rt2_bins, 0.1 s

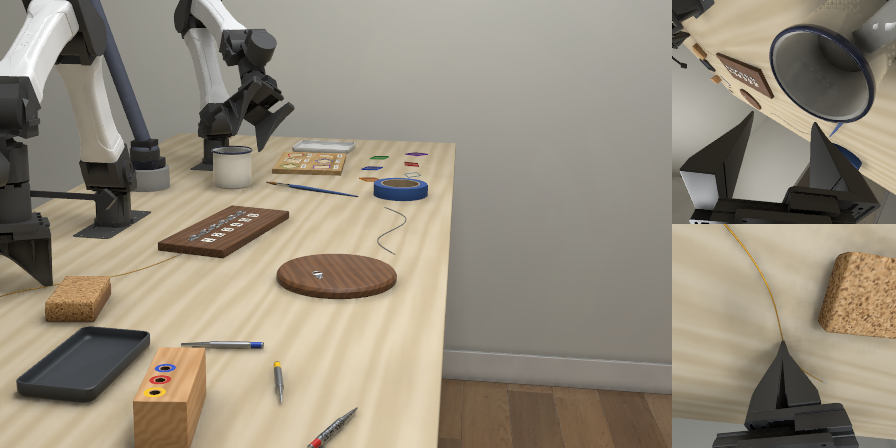R 117 -655 14, 1 -3 -100, 53 -85 3, 0. L 215 37 108, 33 -73 -60, 52 67 -52, 75. Camera 753 -1812 432, -18 95 -26, 98 19 1

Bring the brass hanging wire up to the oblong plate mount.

0 128 125 128 127 128 129 173 128 128 128 128 128 128 0
